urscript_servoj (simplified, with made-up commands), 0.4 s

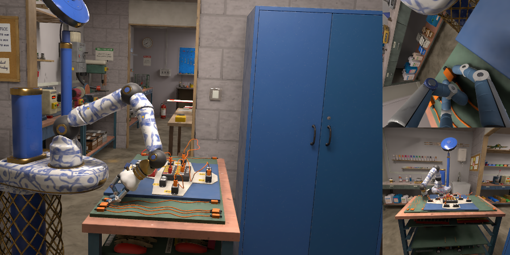R joints -18 55 -32 100 3 74 -33, 353 -105 35, -72 -25 -65, 61 22 -76, 33, tips 0 29 102, 20 11 147, -20 11 147. Torso joints 573. Base. Camera 1150 -1338 555, -34 93 -15, 93 35 4
servoj([-0.3225, 0.9680, -0.5520, 1.7474, 0.0461, 1.2984, -0.5751])
rq_move(195)
set_thumb([0.000, 0.029, 0.102])
set_index([0.020, 0.011, 0.147])
set_middle([-0.020, 0.011, 0.147])
set_torso([0.573])
set_base([0.000, 0.000, 0.0000])

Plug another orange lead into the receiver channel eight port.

servoj([-0.3214, 0.9722, -0.5497, 1.7527, 0.0475, 1.2864, -0.5736])
rq_move(187)
set_thumb([0.000, 0.028, 0.102])
set_index([0.021, 0.016, 0.147])
set_middle([-0.022, 0.016, 0.148])
set_base([0.000, 0.000, 0.0001])
